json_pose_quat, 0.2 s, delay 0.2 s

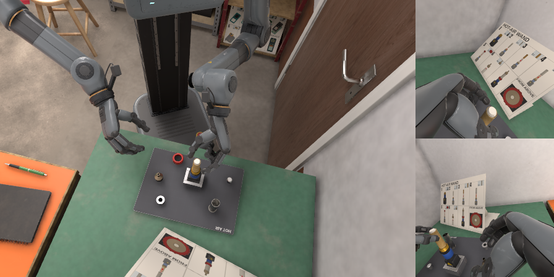R 401 -195 168, 40 68 -61, 86 -51 0, 45, tips 17 16 124, 26 78 125, 6 77 125, -15 78 121. L 516 -60 171, 28 -76 -59, -85 -48 21, 24, tips 17 -18 124, 26 -74 125, 6 -44 75, -13 -40 67. Camera 744 -187 864, -37 22 -90, 33 94 10
{"right": {"position": [0.401, -0.195, 0.168], "rotation": [0.218, -0.780, -0.445, -0.382], "gripper": 0.045, "thumb": [0.017, 0.016, 0.124], "index": [0.026, 0.078, 0.125], "middle": [0.006, 0.077, 0.125], "ring": [-0.015, 0.078, 0.121]}, "left": {"position": [0.516, -0.060, 0.171], "rotation": [0.307, 0.793, -0.405, 0.337], "gripper": 0.024, "thumb": [0.017, -0.018, 0.124], "index": [0.026, -0.074, 0.125], "middle": [0.006, -0.044, 0.075], "ring": [-0.013, -0.040, 0.067]}}

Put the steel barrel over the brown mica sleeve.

{"right": {"ring": [-0.016, 0.078, 0.121]}, "left": {"position": [0.516, -0.024, 0.176], "rotation": [0.309, 0.789, -0.409, 0.339], "gripper": 0.025, "thumb": [0.017, -0.019, 0.124], "middle": [0.006, -0.044, 0.074]}}
